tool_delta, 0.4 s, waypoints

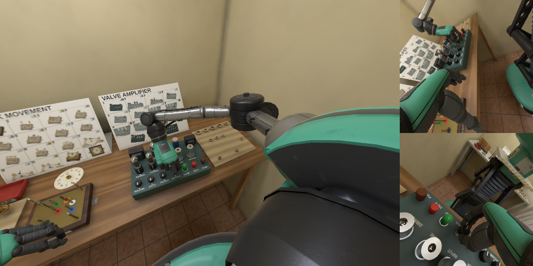R -106 488 315, 0 100 0, 54 0 -84, 17, tips 15 31 124, 23 63 125, 5 64 125, -10 43 56, -22 42 51. L -379 426 17, 0 100 0, -62 0 -79, 96, tips 15 12 123, 21 -106 124, 4 -106 125, -13 -107 122, -28 -104 102. Base. Head -37 42. Camera 589, 1 68 73, 100 -1 0

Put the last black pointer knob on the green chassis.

R501500502500500500485t501518494i499491497m500490496r500500500l501500501 L500500500
